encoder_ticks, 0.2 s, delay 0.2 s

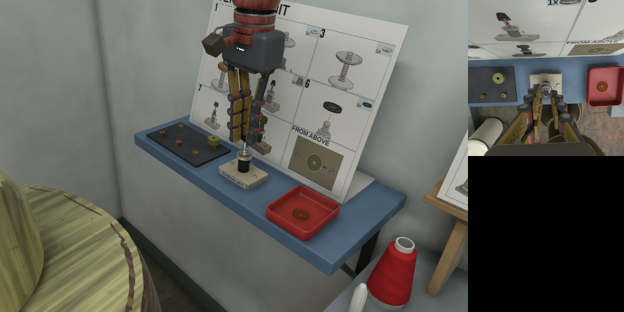R joints 1 9 34 104 0 33 12, 512 -8 97, 0 0 -100, -23 -97 0, 15. Torso joints 260. Base. Camera -24 -294 409, 74 43 -51, 52 -85 5
2061,2146,2432,3236,2053,2422,2182,15,260,0,0,2048

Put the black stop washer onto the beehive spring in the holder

2062,2148,2434,3235,2053,2417,2180,11,260,0,0,2048
